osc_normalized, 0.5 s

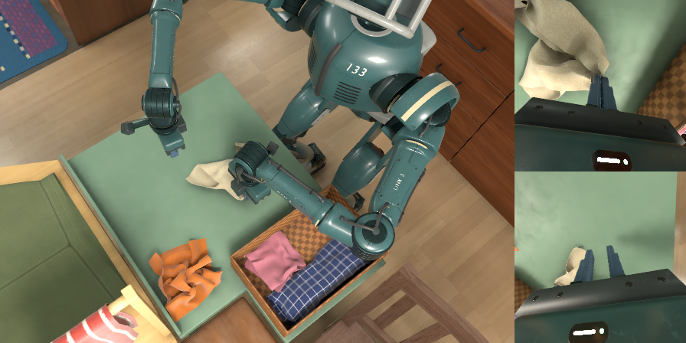R 518 -128 88, -1 0 -100, -18 -98 0, 24. L 421 70 32, 0 -1 -100, -1 100 -1, 2. Base. Camera 734 437 1212, -28 -31 -91, -79 61 4

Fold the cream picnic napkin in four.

[0.000, 0.000, 0.000, 0.000, 0.000, 0.000, 0.56, -0.084, 0.134, 0.047, 0.000, 0.000, 0.000, 1.00, 0.000, 0.000, 0.000]
